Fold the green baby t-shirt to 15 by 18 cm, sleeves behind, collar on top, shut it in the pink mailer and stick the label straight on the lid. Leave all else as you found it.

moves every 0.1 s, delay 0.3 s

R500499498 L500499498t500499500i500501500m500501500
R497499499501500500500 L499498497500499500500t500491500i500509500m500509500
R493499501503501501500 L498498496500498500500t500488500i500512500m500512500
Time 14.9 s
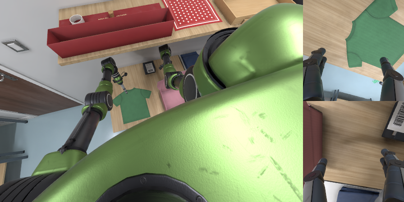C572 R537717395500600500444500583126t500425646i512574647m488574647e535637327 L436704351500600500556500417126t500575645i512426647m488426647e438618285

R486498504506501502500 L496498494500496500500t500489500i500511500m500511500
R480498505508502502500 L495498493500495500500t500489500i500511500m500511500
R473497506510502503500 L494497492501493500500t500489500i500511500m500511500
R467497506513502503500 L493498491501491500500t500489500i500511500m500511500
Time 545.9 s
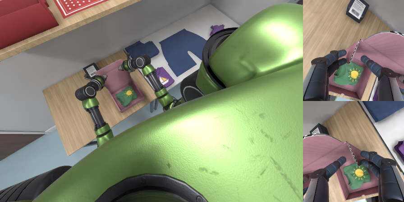C572 R453669365465586537593528523034t500473646i512525646m488525647e535655281 L412669336477586545555473579034t500526646i512475647m488476647e444655221

R505499500500498500500 L498500496
R503500499500499500500m500500499
R501500499m500501500
Lm500500499
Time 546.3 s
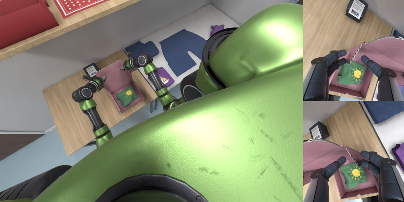C572 R456669366465586536592526528034t500473646i512525646m488523646e535655281 L410669334479586546559474576034t500526646i512475647m488476646e444655221

Lm500499500
hold
hold
Rm500500501
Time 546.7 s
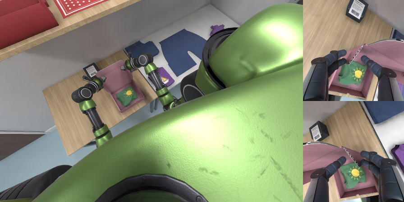C572 R456669366464586536592526529034t500473646i512525646m488524646e535655281 L409669334479586546560474576034t500526646i512475647m488476646e444655220

Rt500496500i500505501m500505501 Lt500504500i500496500m500497501
R501499499t500490500i500510501m500512501 L500499499t500510500i500490500m500489501
Rm500513500 Lm500488500
Ri500506500m500507500
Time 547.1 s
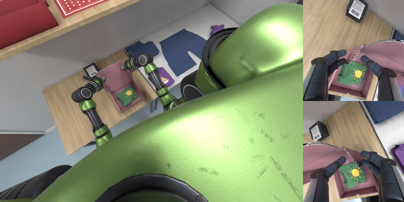C572 R456669366464586536592526529034t500473646i512525646m488525646e535655281 L409669334479586546559474576035t500526646i512475647m488475646e444655220

Rm500501500 Lm500498500
Lm500501500
hold
R502499500 L500499498
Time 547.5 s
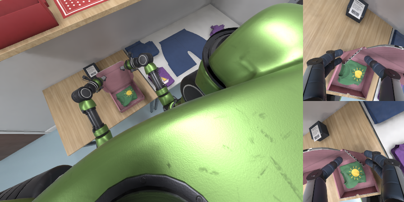C572 R456669366464586536592526529054t500464646i512534647m488537647e535655281 L409669334479586546559474576054t500536646i512466647m488463647e444655220

L499499497
R503499500 L499500497
R503500500 L498500497
R504500500 L498500497
L499499497
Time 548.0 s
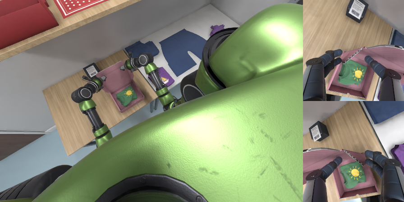C572 R457669366464586536592526529055t500464646i512535647m488536647e535655281 L409669333479586546559474576055t500536646i512465647m488464647e444655220

R502499500 L499499497
R502499499
hold
R501499499
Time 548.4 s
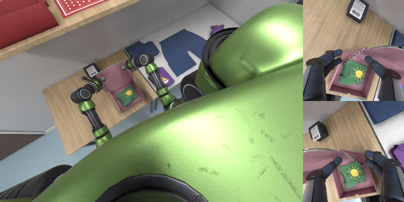C572 R457669366464586536592526529055t500464646i512535647m488536647e535655281 L408669333479586546559474576055t500536646i512465647m488464647e444655220

hold
hold
hold
R502495497501498499500 L501498499
R504489494502497499500 L502496498
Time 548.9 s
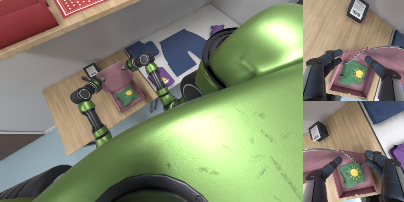C572 R458669366464586536592526529055t500464646i512535647m488536647e535655281 L408669332479586546559474576055t500536646i512465647m488464647e444655220

R507482490504495498500 L503494497
R509477486505494497500 L504493496499501500500
R509473484506492496500 L504492496
R508472484507490495500 L504491495
R504477486508489495500 L504490495
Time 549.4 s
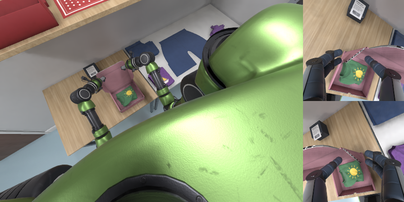C572 R459666365464586537592524532055t500464646i512535647m488536647e535655281 L409668332479586546559474576055t500536646i512465647m488464647e444655220

R500483489509488494500 L504490495
R497489491510488494500 L503490496
R496492492510488494500 L503491495499500499500
R496494492510487494500 L502490495
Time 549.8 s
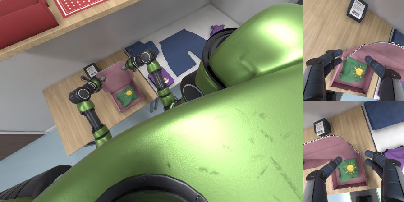C572 R462657360465584540588516544055t500464646i512535647m488536647e535655281 L410665331479587545560475576055t500536646i512465647m488464647e444655220

R495494492510487494500 L502491495
R495494491510487494500 L501491496
R495495491511488494500 L501492496
R496495492511488494500 L501492496499501500500
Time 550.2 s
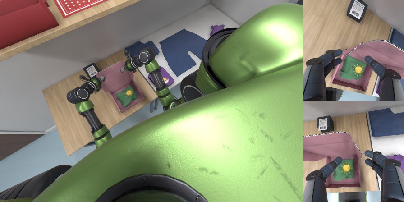C572 R460654357464582545581503558055t500464646i512535647m488536647e534655281 L411662329480587545560475576055t500536646i512465647m488464647e444655220

R496496492511487494500 L501493496
R496497492510487494500 L500492496
R496497492510487494500 L500493496
R496497492510488494500 L499493496500500499500
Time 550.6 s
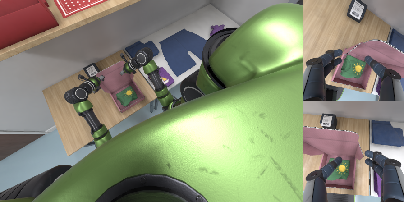C572 R459652355463579550572491568055t500464646i512535647m488536647e534655281 L411659328480587545560475576055t500536646i512465647m488464647e444655221

R496497492511488494500 L499494496
R496498492511488494500 L498494496499500499500
R496499492511487493500 L498494496498500499500
R496500492511488493500 L497494496498500498500
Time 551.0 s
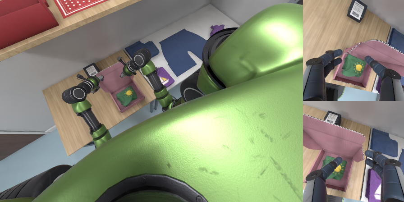C572 R457651352460574554558474578055t500464646i512535647m488536647e533655281 L411657327481588544560475576055t500536646i512465647m488464647e443655221

R495500493511489493500 L496494496498500498500
R494500493512490492500 L494495495498500498500
R493500493512491492500 L493495494497499499500
R492500493512491492500 L492495494497499498500
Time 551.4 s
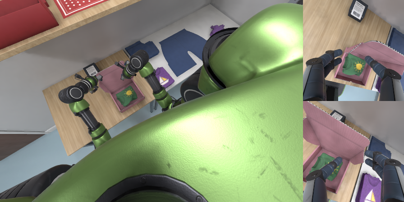C572 R455650350458570558543459581055t500464646i512535647m488536647e533655281 L410655326482589543560476576055t500536646i512465647m488464647e442655223

R491500494512491492500 L492495495
R490500495513491492500 L492496495498500498500
R489501496513491492500 L492496495497500498500
R488501497513491492500 L492497496
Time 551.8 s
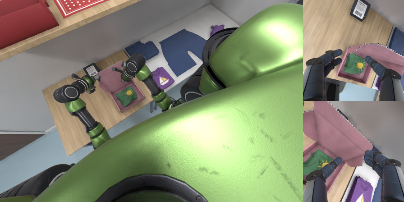C572 R452651348457565563529444578055t500464646i512535647m488536647e533655280 L408653324484590540559477577055t500536646i512465647m488464647e441654225

R487501498513491492500 L493497497497499498500
R486501499513491492500 L494498497497499498500
R486501500513491492500 L494498498497499498500
R486501502512491492500 L493498499497499498500
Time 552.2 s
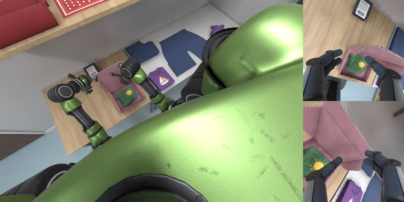C572 R449651347456560567516432571055t500464646i512535647m488536647e532655279 L405652323486592537558477578055t500536646i512465647m488464647e439654227

R486501503512491492500 L493498500497499498500
R487502505513491492500 L493498500497499497500
R486503507513491492500 L494498500497500497500
R483504514513492493500 L494498500497500498500
